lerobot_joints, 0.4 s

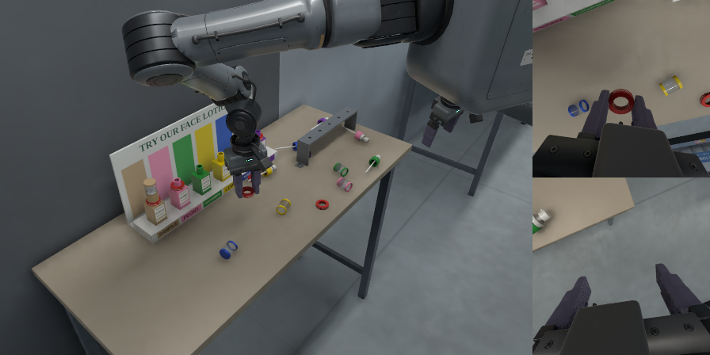R joints -29 10 -7 129 -5 -89 1, 299 -238 933, 19 -6 -98, 25 -96 11, 94. L joints 68 78 -109 119 -55 -23 124, 282 384 931, 0 0 -100, -2 -100 0, 35. Torso joints 579. Base. Camera -517 669 1611, 73 -31 -60, -39 -92 0
{"right_j1.pos": -28.7, "right_j2.pos": 10.5, "right_j3.pos": -7.0, "right_j4.pos": 128.8, "right_j5.pos": -4.7, "right_j6.pos": -88.7, "right_j7.pos": 1.1, "right_grip.pos": 100, "left_j1.pos": 67.9, "left_j2.pos": 77.6, "left_j3.pos": -109.4, "left_j4.pos": 119.2, "left_j5.pos": -54.7, "left_j6.pos": -22.8, "left_j7.pos": 123.8, "left_grip.pos": 37, "t1.pos": 579.0, "forward.pos": 0.0, "left.pos": 0.0, "turn_left.pos": 0.0}

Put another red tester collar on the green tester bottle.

{"right_j1.pos": -28.7, "right_j2.pos": 10.5, "right_j3.pos": -7.0, "right_j4.pos": 128.7, "right_j5.pos": -4.7, "right_j6.pos": -88.7, "right_j7.pos": 1.1, "right_grip.pos": 100, "left_j1.pos": 71.6, "left_j2.pos": 73.2, "left_j3.pos": -103.0, "left_j4.pos": 103.5, "left_j5.pos": -61.1, "left_j6.pos": -12.2, "left_j7.pos": 130.5, "left_grip.pos": 26, "t1.pos": 579.1, "forward.pos": 0.0, "left.pos": 0.0, "turn_left.pos": 0.0}
